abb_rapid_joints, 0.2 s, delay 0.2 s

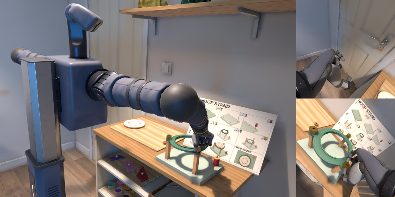R joints 40 99 -64 125 69 -31 20, 403 -384 130, -1 0 -100, 95 31 -1, 9, tips 17 30 106, 18 64 108, 7 45 63, -10 41 57, -22 41 51. L joints 66 118 -94 140 13 -50 154, 378 491 212, 68 -18 -71, -26 -97 0, 39, tips 15 -10 115, 15 -84 116, 6 -43 74, -10 -40 66, -21 -39 60. Torso joints 718. Base. Camera -348 -893 600, 64 72 -26, 76 -65 4
T_ROB_R: MoveAbsJ [40.0,99.3,-64.0,125.5,68.8,-31.4,20.4], vmax, fine, tool0;
T_ROB_R: g_MoveTo 9.4;
T_ROB_R: Set_thumb [17.3,29.8,105.8];
T_ROB_R: Set_index [18.3,63.8,107.8];
T_ROB_R: Set_middle [6.5,44.6,62.6];
T_ROB_R: Set_ring [-9.7,41.4,56.9];
T_ROB_R: Set_little [-21.8,41.3,51.2];
T_ROB_L: MoveAbsJ [65.9,117.8,-93.6,139.9,12.6,-49.6,153.5], vmax, fine, tool0;
T_ROB_L: g_MoveTo 38.9;
T_ROB_L: Set_thumb [14.9,-9.7,115.1];
T_ROB_L: Set_index [14.5,-84.1,115.8];
T_ROB_L: Set_middle [6.2,-43.1,74.2];
T_ROB_L: Set_ring [-9.8,-40.3,66.0];
T_ROB_L: Set_little [-21.1,-38.8,59.6];
Set_torso [717.7];
Set_base [0.0,0.0,0.0];

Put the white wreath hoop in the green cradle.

T_ROB_R: MoveAbsJ [43.1,94.8,-66.0,133.4,39.8,-54.4,72.3], vmax, fine, tool0;
T_ROB_R: g_MoveTo 0.0;
T_ROB_R: Set_thumb [18.4,36.8,102.8];
T_ROB_R: Set_index [19.7,54.3,103.2];
T_ROB_R: Set_middle [6.5,44.8,62.2];
T_ROB_R: Set_ring [-10.7,42.4,55.9];
T_ROB_R: Set_little [-21.2,40.7,51.6];
T_ROB_L: MoveAbsJ [65.8,117.7,-93.6,139.9,12.7,-49.6,153.5], vmax, fine, tool0;
T_ROB_L: Set_thumb [14.9,-9.6,115.1];
T_ROB_L: Set_index [14.6,-84.1,115.9];
T_ROB_L: Set_middle [6.2,-43.1,74.3];
T_ROB_L: Set_ring [-9.8,-40.8,65.4];
T_ROB_L: Set_little [-20.9,-39.2,59.6];
